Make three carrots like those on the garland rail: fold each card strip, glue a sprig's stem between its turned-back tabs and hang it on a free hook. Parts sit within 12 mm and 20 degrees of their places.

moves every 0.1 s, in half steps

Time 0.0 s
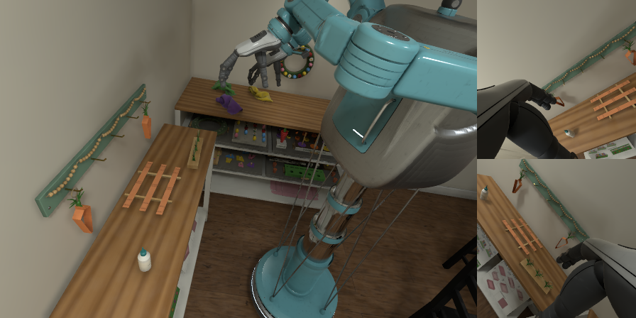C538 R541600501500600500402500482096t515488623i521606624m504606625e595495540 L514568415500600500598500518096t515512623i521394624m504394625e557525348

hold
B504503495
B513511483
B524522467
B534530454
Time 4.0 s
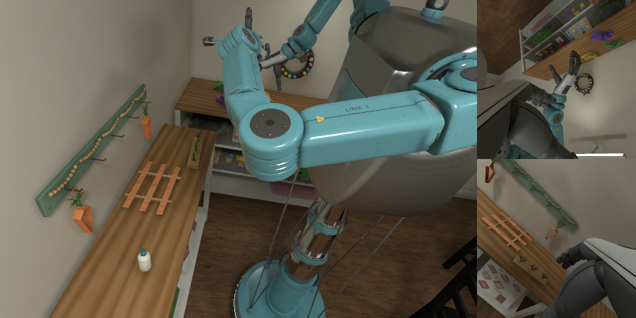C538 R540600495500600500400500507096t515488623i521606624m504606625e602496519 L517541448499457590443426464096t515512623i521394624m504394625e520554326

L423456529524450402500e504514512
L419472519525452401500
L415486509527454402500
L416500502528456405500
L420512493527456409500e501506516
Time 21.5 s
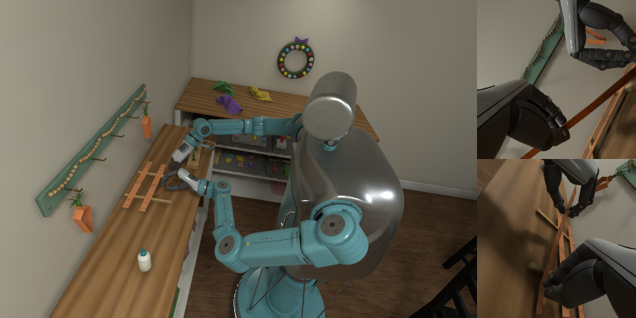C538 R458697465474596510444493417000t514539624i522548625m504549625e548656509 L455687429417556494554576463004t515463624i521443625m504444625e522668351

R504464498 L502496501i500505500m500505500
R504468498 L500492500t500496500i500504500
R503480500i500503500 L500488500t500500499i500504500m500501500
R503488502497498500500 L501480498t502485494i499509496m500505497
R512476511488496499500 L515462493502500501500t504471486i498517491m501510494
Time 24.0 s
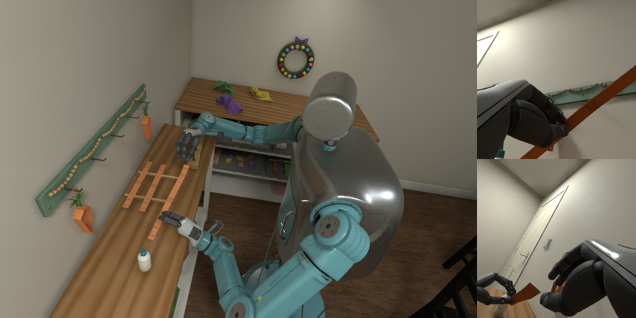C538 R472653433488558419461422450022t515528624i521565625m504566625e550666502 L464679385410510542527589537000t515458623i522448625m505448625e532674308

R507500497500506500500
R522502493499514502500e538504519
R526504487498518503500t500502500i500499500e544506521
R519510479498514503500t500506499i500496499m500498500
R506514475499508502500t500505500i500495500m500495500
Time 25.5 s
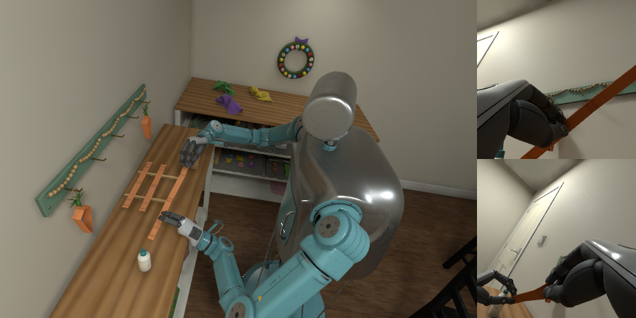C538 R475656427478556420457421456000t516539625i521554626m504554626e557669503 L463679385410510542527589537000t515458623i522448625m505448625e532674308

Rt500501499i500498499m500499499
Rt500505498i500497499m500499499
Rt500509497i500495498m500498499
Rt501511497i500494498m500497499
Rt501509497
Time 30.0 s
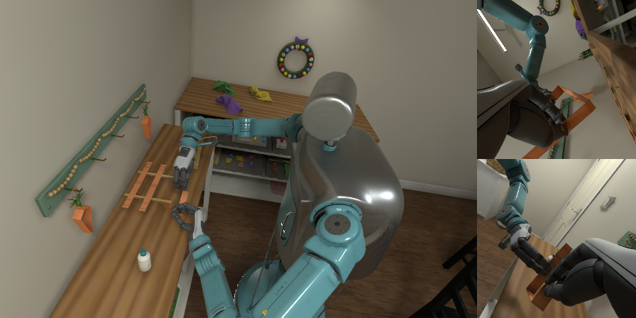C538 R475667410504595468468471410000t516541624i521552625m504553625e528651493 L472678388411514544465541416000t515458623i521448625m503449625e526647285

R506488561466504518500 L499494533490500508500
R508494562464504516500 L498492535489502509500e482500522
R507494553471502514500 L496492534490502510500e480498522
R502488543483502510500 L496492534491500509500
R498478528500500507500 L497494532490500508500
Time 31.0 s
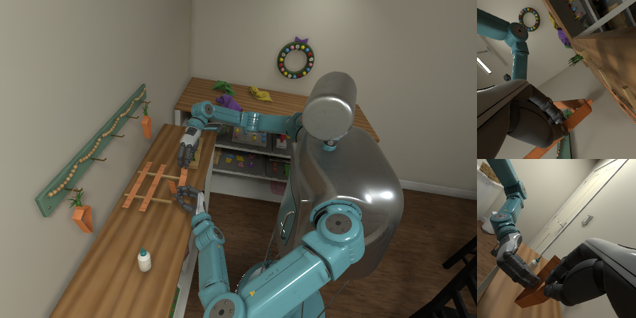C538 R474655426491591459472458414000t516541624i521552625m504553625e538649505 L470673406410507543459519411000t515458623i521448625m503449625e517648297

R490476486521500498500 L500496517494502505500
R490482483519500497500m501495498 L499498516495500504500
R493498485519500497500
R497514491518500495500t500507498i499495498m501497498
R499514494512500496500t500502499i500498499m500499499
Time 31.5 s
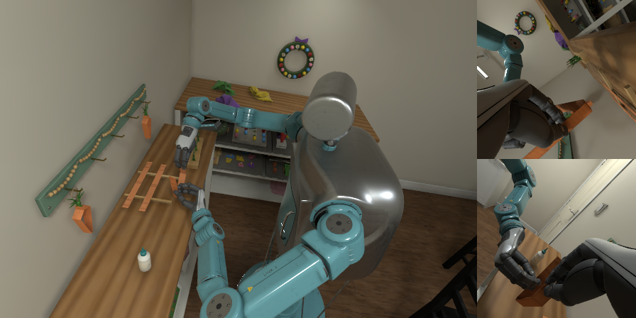C538 R472654423494596474471473408000t515541624i521552625m504553625e530643501 L470673409410506543458516411000t515458623i521448625m503449625e516647299

Rt500499500i500501500m499501500
R500502500t500499500i500502500m499502500
Rt500499500i500502500
Rt500498500i500502500m500503500
Rt500494500i500506500m500506500
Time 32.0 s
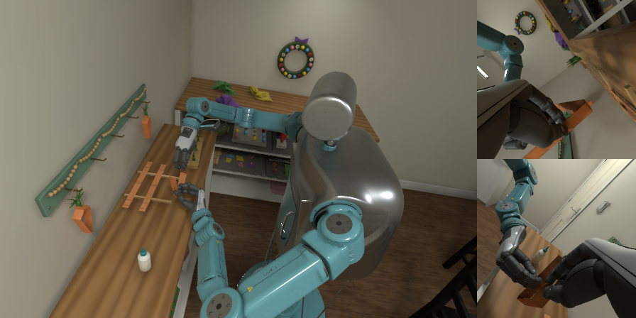C538 R472655423494597476471475408001t515538624i521555625m503555625e529642500 L470673409410506543458516411000t515458623i521448625m503449625e516647299

Rt500494500i500506500m500506500
Ri500505500
hold
R500496503t500498500i500502500m501502500
R501480506t500497500i500503500m501503500
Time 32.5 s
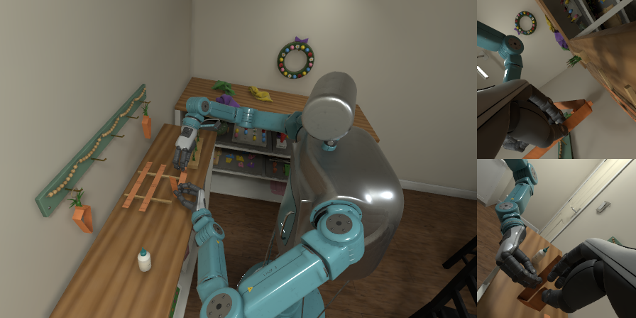C538 R472654423494597476471475408014t515532624i521562625m504562625e529642500 L470673409410506543458516411000t515458623i521448625m503449625e516647299

R501460506503500500500
R496450495513500495500t500496500i500504500m500503500
R493452478526498491500
R489462463538498488500 Lt505466481i498524486
R484476453544500487500 L500500500
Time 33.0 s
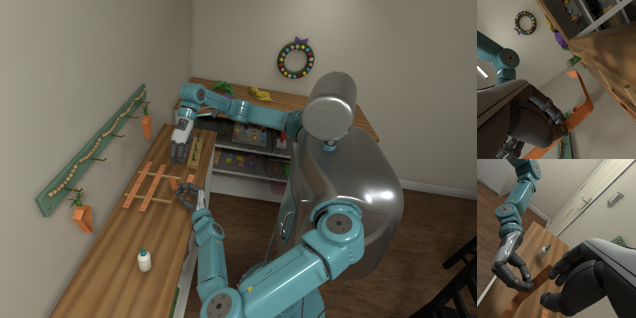C538 R471644421500600492471492405022t515528624i521566625m504565625e520631493 L470673409410506543458516411000t515458623i521448625m503449625e516647299

R482492439542500488500
R480506427533500491500
R480516430521500495500
R483522444
R490516469
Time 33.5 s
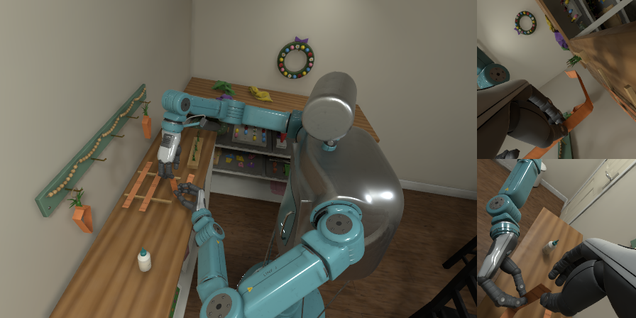C538 R466646404508598517471518406023t515528624i521566625m504565625e510621470 L470673409410506543458516411000t515458623i520448625m503449625e516647299

hold
hold
R500500500
hold
R500502497506498499500
R499502492513498499500
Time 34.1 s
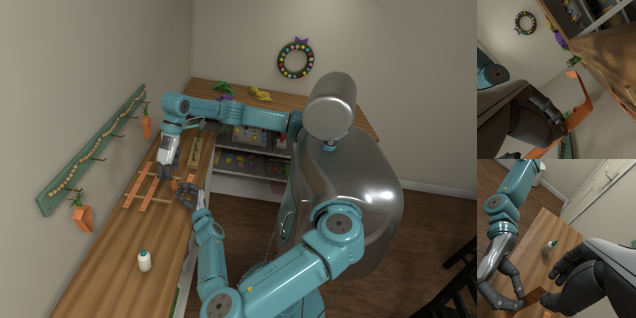C538 R466647404507598517471518406023t515528624i521566625m504565625e510621469 L470673409410506543458516411000t515458623i520448625m503449625e516647299

R498508489516500499500t500502500
R499518494513500499500t501506499i500498500m500499500
R500526503t500503500
R503528507t500503500i500496500m500496500
R503522507t500499500i500501500m500501500
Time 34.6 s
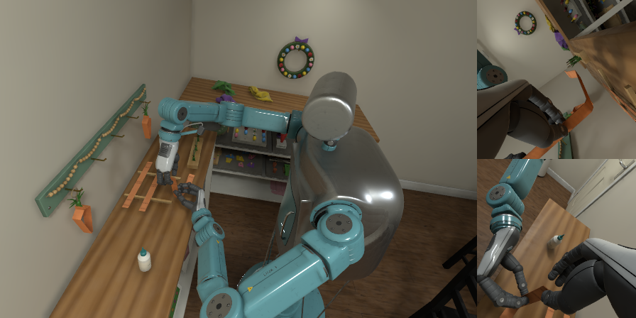C538 R466651403508596526472527408017t515531624i521564625m504564625e509621465 L470673409410506543458516411000t515458623i520448625m503449625e516647299

R500510503t500504499i500498500m500499500
Rt500501500m500498500
Rt500501500i500499500m500499500
R500500500t500504499i500497499m500498499
Rt500503500i500496500m500496500
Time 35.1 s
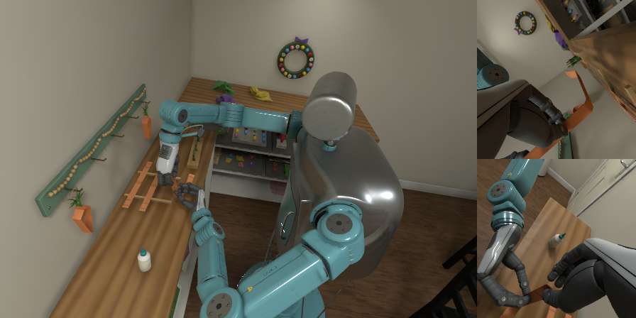C538 R466653404508596526472527408011t515535623i521561625m504562625e510622466 L470673409410506543458516411000t515458623i520448625m503449625e516647299

hold
Rt500501501i500497501m500496501
Rt500502500i500496500m500496500
Rt500503500i500495500m500495500
Rt500504500i500494500m500495500
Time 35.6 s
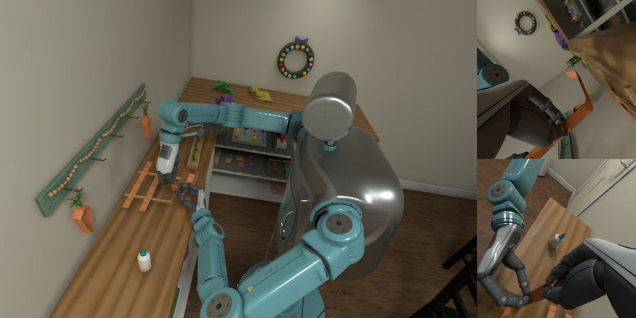C538 R466653404508596526472527408002t516538624i521555626m504555625e510622466 L470673409410506543458516411000t515458623i520448625m503449625e516647299

Ri500495500m500495500 Lt504467481
Rt499504500
Rt500502499m500499499
Rt500506498i500496498m500499499
Rt501507497i499495497m500498498
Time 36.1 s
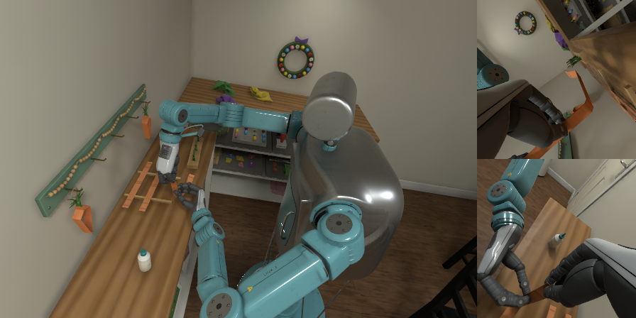C538 R466653404508596526472527408000t515539624i521552626m504553625e510622466 L470673409410506543458516411000t515458623i520448625m503449625e516647299

Rt501508498i499494498m500497499
hold
Rt501507498
hold
hold
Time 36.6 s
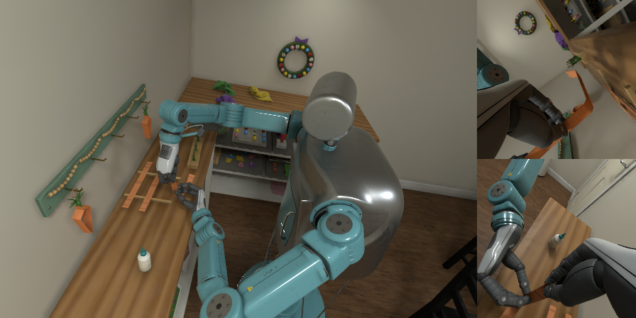C538 R466653404508596526472527408000t515540624i521552626m504552625e510622466 L470673409410506543458516411000t515458623i520448624m503449625e516647299

R503498507493500503500
R504498515484500506500e509512543
R505498521478500507500
R505500521477500506500
R508504523477500506500
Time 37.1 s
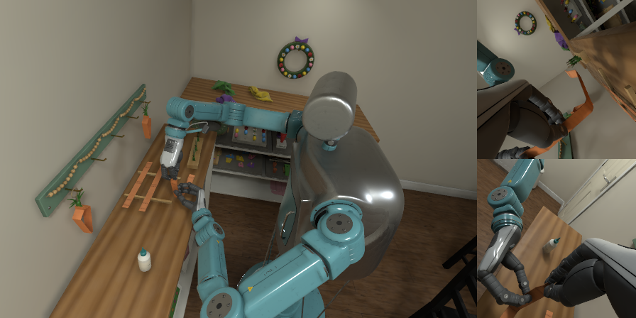C538 R467652407503599510471511405000t515540624i521552626m504552625e512626476 L470673409410506543458516411000t515458623i520448624m503449625e516647299

R509510528475500507500
R509518533474500509500
R508524530473500508500
R507526522473500508500
R504524515473500508500
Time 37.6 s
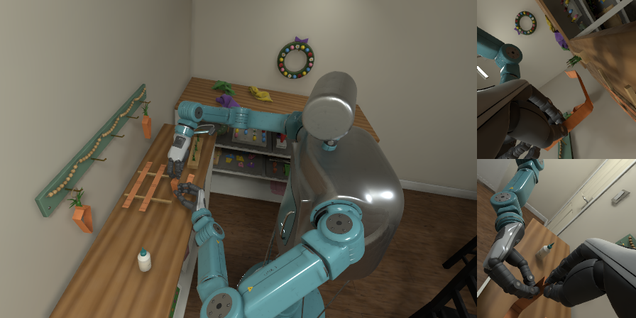C538 R469657413496599487471486405000t515540624i521551626m504552625e521638490 L470673409410506543458516411000t515458623i520448624m503449625e516647299

R503520509473500508500
R501518508473500508500
R501516506472500509500
R502514504473500508500
R500514503474500506500
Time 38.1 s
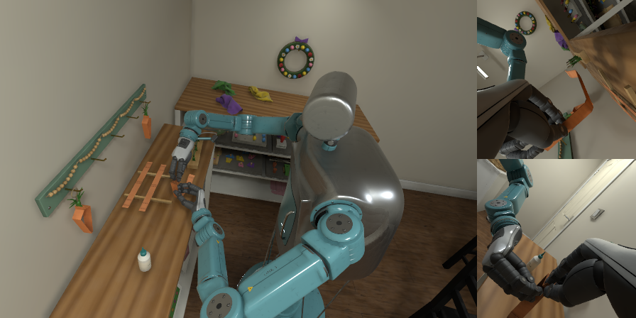C538 R469661414489593465473463411000t515539624i521551626m504552625e530649496 L470673409410506543458516411000t515458623i520448624m503449625e516647299

R499512502478500507500
R500500500497500500500
R500486500518498495500
R499474494531498490500
R497472491534500490500t500506498i500497499m500498499
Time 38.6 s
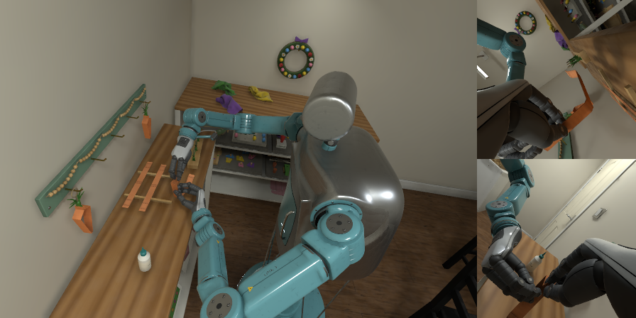C538 R469659414491595470473469409000t516539624i521551626m504552625e528647496 L470673409410506543458516411000t515458623i520448624m503449625e516647299

R496474488533502491500t500502500i500499500m500499500
R496478488530502492500t500499500i500501500m500501500
R497486491518500495500t500499500i500501500m500501500
Rt500498500i500504501m500502500
Rt500498500i500505500m500503500
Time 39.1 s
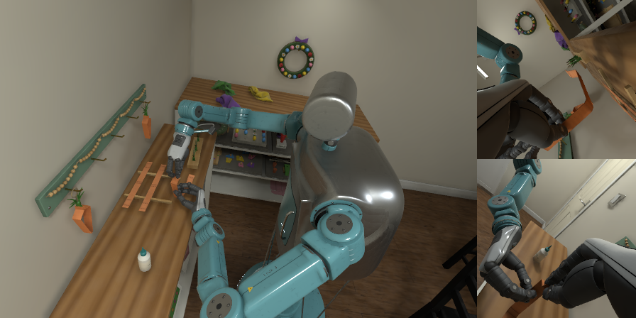C538 R469655412496599487471486405001t515536625i521552626m504554626e521638490 L470673409410506543458516411000t515458623i520448624m503449625e516647299

R500500500500500500500t500495500i500510500m500507500
R500500500t500491500i500513500m500511500
Rt500494500i500513500m500509500
Ri500506499
hold
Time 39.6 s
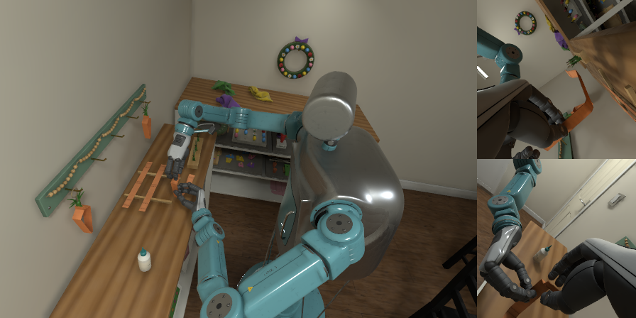C538 R469655412496599487471486405020t515529625i521565626m504565625e521638490 L470673409410506543458516411000t515458623i520448624m503449625e516647299

hold
R497472500498496506500t500497500i500503500m500503500
R492448501494492513500t500499500i500501500m500501500e495476504
R480452498490484525500t500493500i500506500m500506500
R470476494486476537500t500498500i500501500m500501500 L500496497
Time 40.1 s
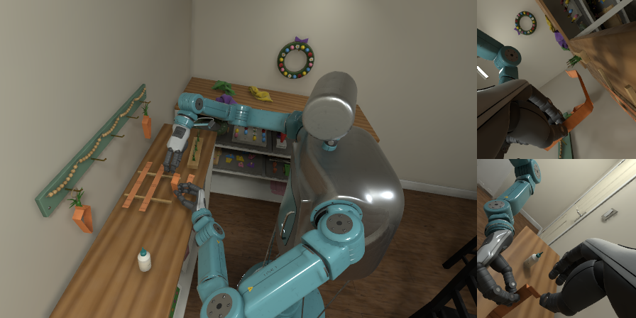C538 R465647412484597481481478404028t515525625i521568625m504569625e520635490 L470673409410506543458516411000t515458623i520448624m503449625e516647299

R465490488482472543500t500494500i500506500m500506500 L502478480504506501500
R463494486482472543500t500499500i500501500m500501500 L504454459510512502500e520478453
R463494486482474543500t500494500i500506500m500506500 L506436439515514506500e526462438
R462496488484474545500t500499500i500501500m500501500 L508424430517516507500e527446436
R462496488484474545500t500494500i500506500m500506500 L507420427520518507500
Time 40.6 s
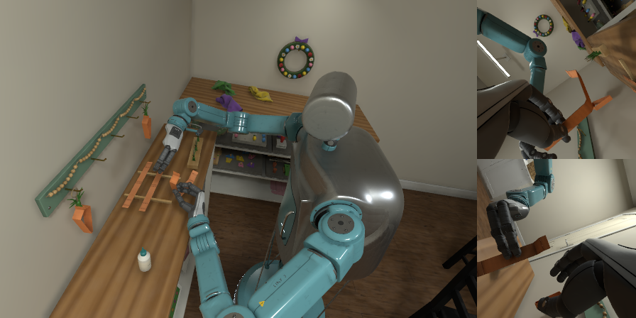C538 R455645408456580459517463409037t515521625i521573625m504573626e521643487 L472658396415498553448524418000t515458623i520448624m503449625e521640287

R463498486484472545500t500499500i500501500m500501500 L507418427520520507500
R469506478485472546500t500494500i500506500m500506500 L509420428520520507500
R477514470488472548500t500499500i500501500m500501500 L509420428518520505500
R497530456496472548500t500494500i500506500m500505500 L507420427518520505500
R513546443502474546500t500499500i500501500m500500499 L507420427519518508500
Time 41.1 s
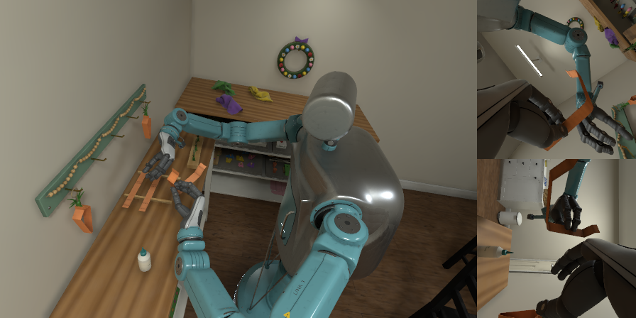C538 R449648399442554439553469421049t515515625i521579626m504579626e520650478 L474637377426484565434533433000t515458623i520448624m503449625e530625275

R531560434509480540500t500493500i500506500m500506500 L506430436517516507500
R545566432513486534500t500498500i500501500m500501500 L504444449514514505500
R555568431516490526500t501493499i500506500m500507500 L502466472
R557566435517494521500i500505500e518530495
R553558445514496515500
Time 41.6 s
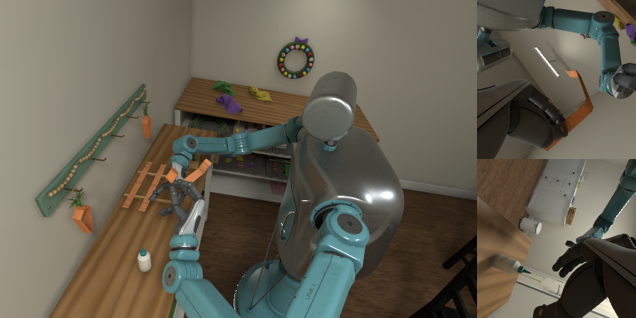C538 R461664381435546439566494425062t515508624i521586626m504586625e524660473 L475627369432477569428536441000t515458623i520448624m503449625e535620271

R544546458512498511500t500498500 L500500500502500501500
R527524475508500506500
R510510490
hold
hold
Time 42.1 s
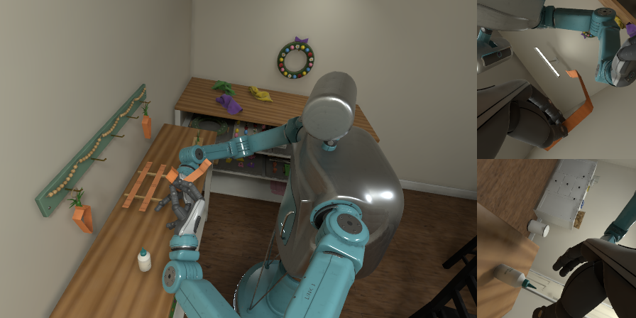C538 R466669377434546441567500425064t515507624i521586626m504587625e526663472 L475627369432476569427536441000t515458623i520448624m503449625e535621271

hold
B500504500
B500515500
B500528500
R501500496 B500532499
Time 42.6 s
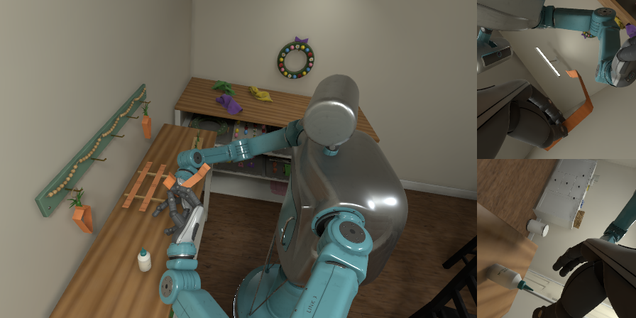C538 R465669369434547441567500425064t515507624i521586626m504587625e526663466 L475627361432476569427536441000t515458623i520448624m503449625e534621265

B500524499
hold
hold
hold
hold
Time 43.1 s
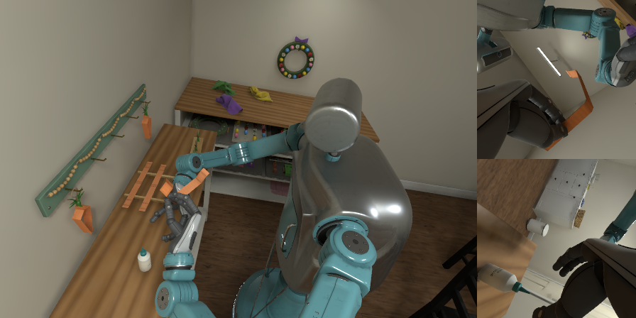C538 R465669366434547441566500425064t515507624i521586626m504587625e525663461 L475627357432476569427536441000t515458623i520448624m503449625e534621259

hold
hold
R504526501
R507554500
R507572497
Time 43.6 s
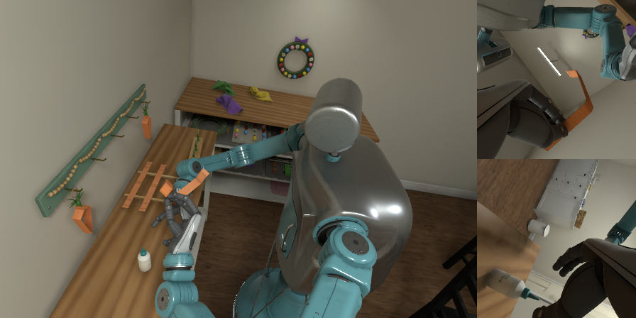C538 R466676366434547441566500425064t515507624i521586626m504587625e527665461 L475627357432476569427536441000t515458623i520448624m503449625e534621259

R500572493
R488562482
R478546475
R471532472500500500500
R469526471
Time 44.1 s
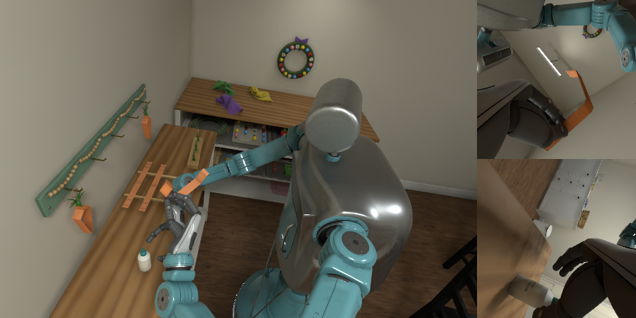C538 R461689360434546441567500426064t515507624i521586626m504587625e529669453 L475627357432476569427536441000t515458623i520448624m503449625e534621259

R466524472
R468522473
R469520474
R474518477t500504500i500498500m500497500
R486512485t500506500i500496500m500495500
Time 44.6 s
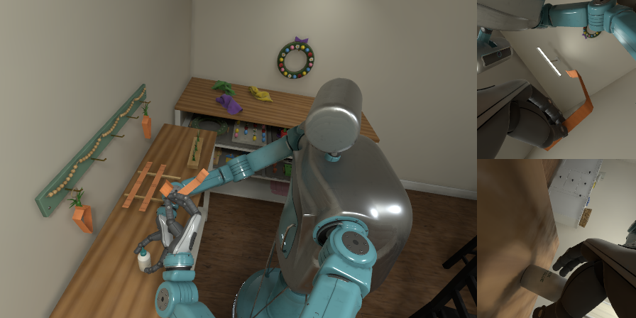C538 R454695353434546441567500426061t515509624i521585626m504585625e525666441 L475627357432476569427536441000t515458623i520448624m503449625e534621259

Ri500496500
Rt500505500i500495500m500495500
Rt500504500i500495500m500495500 Lt503467482
Rt500504500i500495500m500495500
Rt500504500i500495500m500495500
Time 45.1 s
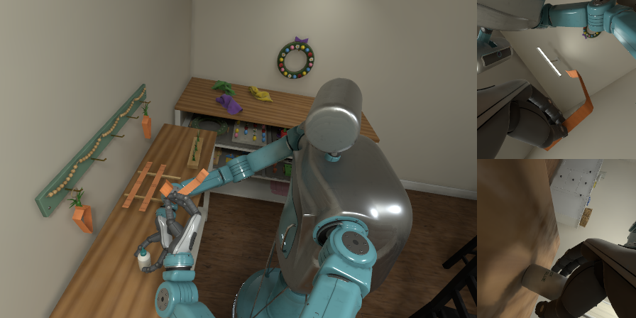C538 R454695353434546441567500425047t515516624i521578626m504577625e525666440 L475627357432476569427536441000t514458623i520448624m503449625e534621259

Rt500504500i500495500m500495500
Rt500504500i500495500m500495500
Rt500504500i500494500m500495500
Rt500504500i500494500m500495500
Rt500504500i500494500m500495500
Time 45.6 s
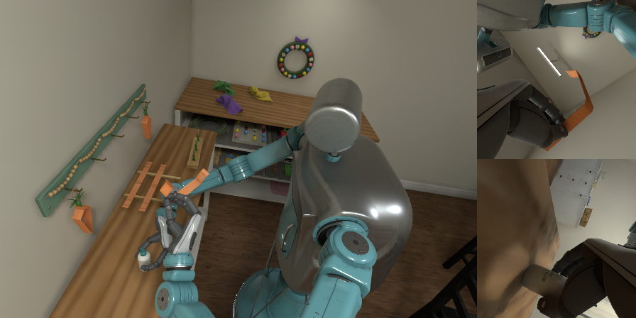C538 R454695353434547441567500425033t516521624i521569626m504569625e525666440 L475627357432476569427536441000t514458623i520448624m503449625e534621259

Rt500504500i500494500m500495500
Rt500504500i500494500m500495500
Rt500499500i500499500m500495500
Rm500495500
Rm500495500
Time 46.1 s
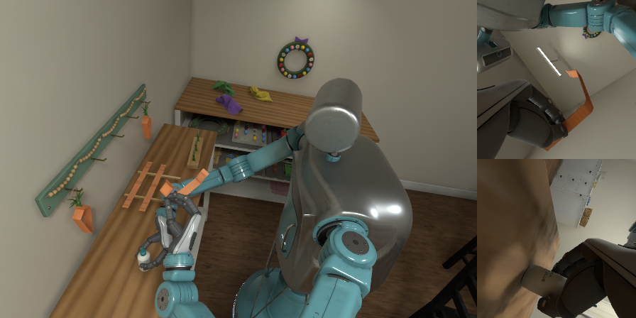C538 R454695353434547441567500425028t515521625i521567626m504563625e525666440 L475627357432476569427536441000t514458623i520448624m503449625e534621259

Rm500495500
Rt500505499i500496499m500500499
Rt500507499i500495499m500500499
hold
hold
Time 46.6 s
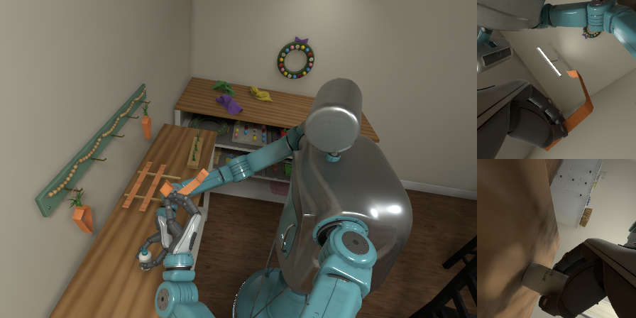C538 R454695353434547441567500425023t515524624i521564625m504560625e525666440 L475627357432476569427536441000t514458623i520448624m503449625e534621259

Rt500503500i500496499
Rm500499500
hold
Rt500504499
R500494500i500497500m500499500
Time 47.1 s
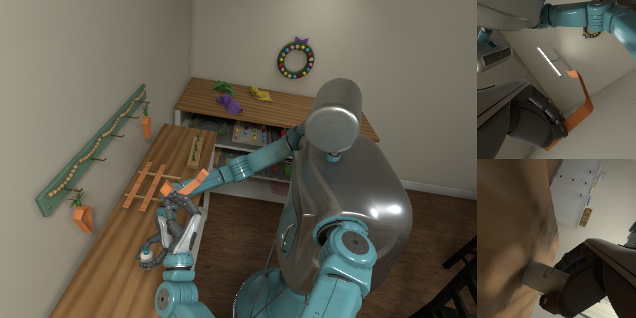C538 R454695353434547441567500425020t515526624i521562625m504560625e525666440 L475627357432476569427536441000t514458623i520448624m503449625e534621259

R504466501
R507436505498500499500t500502500m500499500
R509410516493504493500m500499500
R510400531488508486500t500499501i500499500e491484552
R505400552478512480500t500503501i500496501m500496501e498492562
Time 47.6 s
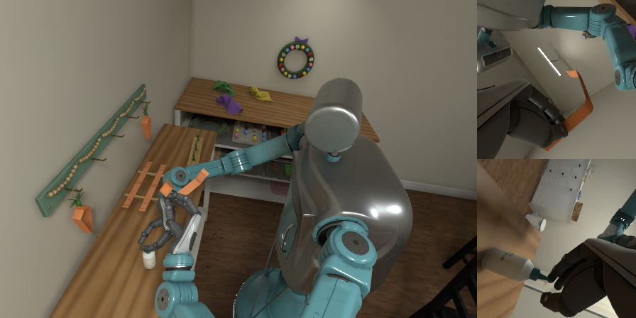C538 R456675358435547441563491423015t515528624i521559625m504558625e523663448 L475627357432476569427536441000t514458623i520448624m503449625e534621259

R500410570469516471500t500504501e510502563
R498420579465518463500t500506500i500495500m500495500
R499428575466518464500t500506500i500493500m500495500
R500458546479512478500t500506500
Rt500505500
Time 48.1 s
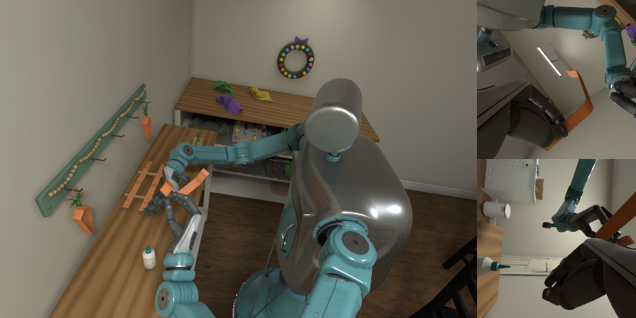C538 R456659374438548438546458422000t515537625i521551626m504551626e527664461 L475627357432476569427536441000t514458623i520448624m503449625e534621259

R498500499t500505500
R500500500500500500500i500501500m500502500
R504510498503498502500t500496500i500508500m500508500
R510528492509496509500t500497500m500505500
R515544486512492514500i500505500m500504500
